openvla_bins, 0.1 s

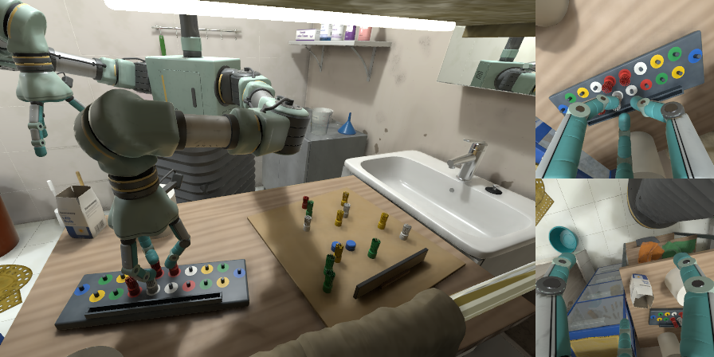R -497 -99 592, -3 88 48, 92 21 -32, 142, tips 0 -82 147, 71 41 147, -71 41 147. L -189 145 417, -3 88 48, 96 -11 25, 20, tips 0 18 146, 15 -9 146, -16 -10 146. Base. Camera 413, 3 -88 -48

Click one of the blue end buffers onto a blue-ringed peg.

128 128 128 128 128 128 255 128 128 128 128 128 128 128 128 128 146 125 133 127 140 135 54 128 130 128 129 127 128 126 127 128 128 128 128
